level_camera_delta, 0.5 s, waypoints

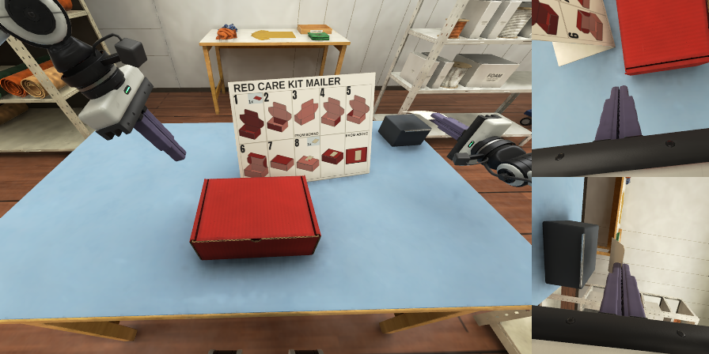R 541 309 564, -10 6 99, -1 -100 6, 0. L -195 272 338, 30 94 18, 6 17 -98, 1. Base. Head 0 46. Camera 453, 0 72 70, 100 0 0

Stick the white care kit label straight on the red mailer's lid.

R485470476502500500499 L500500500500500500505 B500500500
